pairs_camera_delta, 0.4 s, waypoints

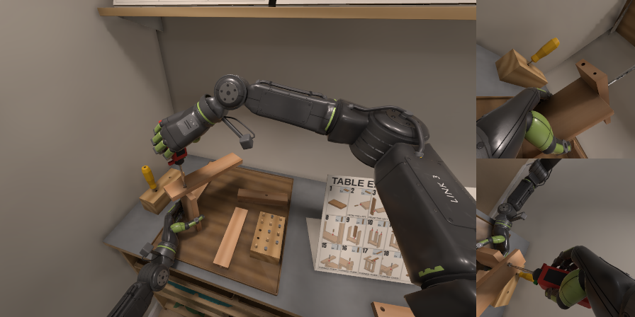R -163 -26 509, -44 24 86, -72 48 -50, 35, tips 14 20 124, 23 70 125, 3 70 125, -14 70 121, -27 69 109. L -158 176 676, 75 -48 46, 66 47 -59, 84, tips 14 0 124, 20 -108 123, 3 -89 126, -13 -94 122, -28 -102 104. Base. Head -13 38. Camera 636, 0 -79 -61

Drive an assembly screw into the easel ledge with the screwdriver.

R: position x=+1 y=+7 z=+6 rotation rx=-0.8 ry=+1.4 rz=+0.6 grip=-15 thumb thumb_x=+16 thumb_y=+60 thumb_z=-38 index index_x=-3 index_y=-31 index_z=-12 middle middle_x=+1 middle_y=-14 middle_z=-4 ring ring_x=+1 ring_y=-7 ring_z=-2 little little_x=+1 little_y=-3 little_z=+0 | L: position x=+0 y=-1 z=+1 rotation rx=-0.5 ry=-0.9 rz=-0.9 grip=-15 thumb thumb_x=+4 thumb_y=-56 thumb_z=-9 index index_x=+0 index_y=+24 index_z=+6 middle middle_x=+0 middle_y=+12 middle_z=-1 ring ring_x=+1 ring_y=+9 ring_z=+1 little little_x=-1 little_y=+3 little_z=+1 | base forward=+0 left=+0 turn_left=+0.0
